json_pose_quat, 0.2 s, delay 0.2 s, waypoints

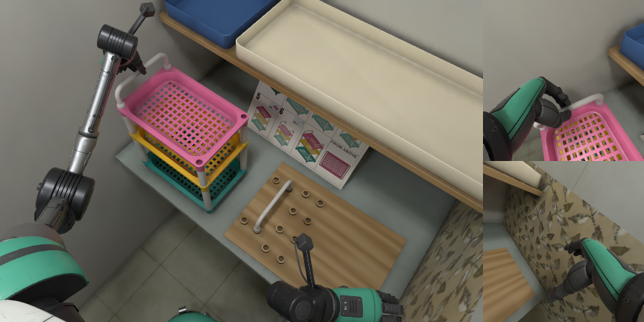R 421 -167 323, 30 -19 -94, 56 -76 33, 96, tips 15 -12 123, 21 106 124, 4 106 125, -13 107 122, -28 104 102. L 483 595 392, 32 -6 -95, 8 -99 9, 6, tips 15 -32 124, 24 -53 125, 8 -54 126, -10 -43 56, -22 -42 51. Camera 170 -72 1094, 36 34 -87, 68 -73 0
{"right": {"position": [0.421, -0.167, 0.323], "rotation": [0.139, 0.931, 0.319, 0.114], "gripper": 0.096, "thumb": [0.015, -0.012, 0.123], "index": [0.021, 0.106, 0.124], "middle": [0.004, 0.106, 0.125], "ring": [-0.013, 0.107, 0.122], "little": [-0.028, 0.104, 0.102]}, "left": {"position": [0.483, 0.595, 0.392], "rotation": [0.036, 0.985, 0.049, 0.161], "gripper": 0.006, "thumb": [0.015, -0.032, 0.124], "index": [0.024, -0.053, 0.125], "middle": [0.008, -0.054, 0.126], "ring": [-0.010, -0.043, 0.056], "little": [-0.022, -0.042, 0.051]}}

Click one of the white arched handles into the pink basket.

{"right": {"position": [0.424, -0.172, 0.322], "rotation": [0.138, 0.931, 0.318, 0.113]}, "left": {"position": [0.486, 0.592, 0.390], "rotation": [0.035, 0.986, 0.048, 0.155], "gripper": 0.000, "thumb": [0.016, -0.038, 0.123], "index": [0.023, -0.050, 0.124], "middle": [0.007, -0.051, 0.125], "ring": [-0.011, -0.042, 0.056]}}
